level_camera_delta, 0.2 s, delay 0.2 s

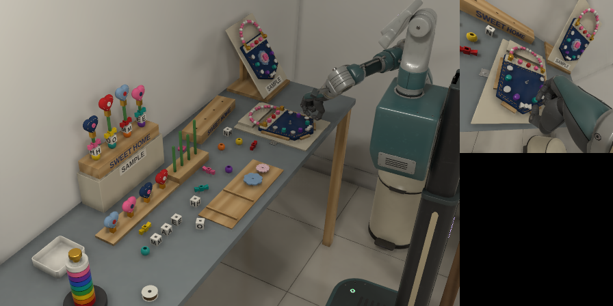R 295 1085 1779, 0 100 0, -60 -1 80, 4, tips 18 34 106, 18 61 108, 7 44 74, -10 41 65, -21 39 60. Base. Camera 1155, 0 57 82, 100 0 0

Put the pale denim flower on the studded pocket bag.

R500500500500500500528t500478517i499524518m498508529r500499500l501500499 B500500500
